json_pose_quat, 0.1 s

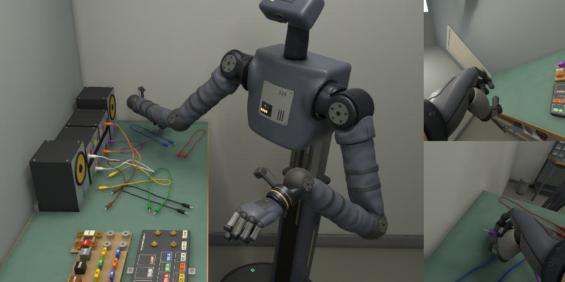R 67 -736 38, -30 -36 -88, -77 63 1, 0, tips 17 36 105, 18 58 107, 7 44 64, -10 41 57, -21 41 52. L 528 260 264, 57 0 -82, -82 0 -57, 9, tips 18 -30 106, 18 -65 108, 7 -43 74, -10 -40 66, -21 -39 59. Base. Camera 1036 760 929, -57 -66 -48, -76 64 2
{"right": {"position": [0.067, -0.736, 0.038], "rotation": [0.221, 0.416, -0.876, 0.101], "gripper": 0.000, "thumb": [0.017, 0.036, 0.105], "index": [0.018, 0.058, 0.107], "middle": [0.007, 0.044, 0.064], "ring": [-0.010, 0.041, 0.057], "little": [-0.021, 0.041, 0.052]}, "left": {"position": [0.528, 0.260, 0.264], "rotation": [0.213, -0.675, 0.674, -0.214], "gripper": 0.009, "thumb": [0.018, -0.030, 0.106], "index": [0.018, -0.065, 0.108], "middle": [0.007, -0.043, 0.074], "ring": [-0.010, -0.040, 0.066], "little": [-0.021, -0.039, 0.059]}, "base": [0.000, 0.000, 0.000]}

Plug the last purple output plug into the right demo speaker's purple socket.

{"right": {"position": [0.091, -0.753, 0.039], "rotation": [0.206, 0.542, -0.805, 0.124], "gripper": 0.001, "thumb": [0.018, 0.041, 0.103], "index": [0.019, 0.051, 0.104], "middle": [0.007, 0.045, 0.063], "ring": [-0.010, 0.042, 0.057], "little": [-0.021, 0.041, 0.051]}, "left": {"position": [0.528, 0.259, 0.264], "index": [0.017, -0.064, 0.107], "middle": [0.007, -0.044, 0.074]}}
